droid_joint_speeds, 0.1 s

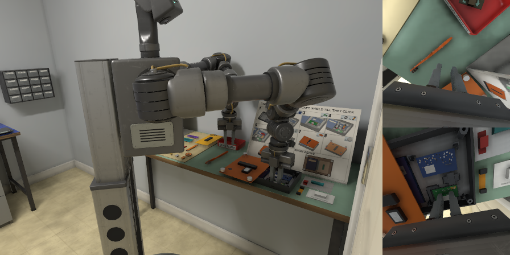R joints 94 3 -119 94 -61 2 -43, 489 -52 822, 0 0 -100, 68 -73 0, 15. L joints 99 34 -114 133 -71 -7 84, 385 231 882, 0 0 -100, 98 -20 0, 24. Torso joints 722. Base. Camera 83 -805 1299, 11 95 -30, 99 -13 -4

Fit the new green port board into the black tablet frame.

[0.01, 0.00, 0.01, 0.00, -0.01, 0.01, 0.01, 0.73, 0.00, 0.00, 0.00, 0.00, 0.00, 0.00, 0.00, 0.78, 0.000, 0.000, 0.000, 0.00]
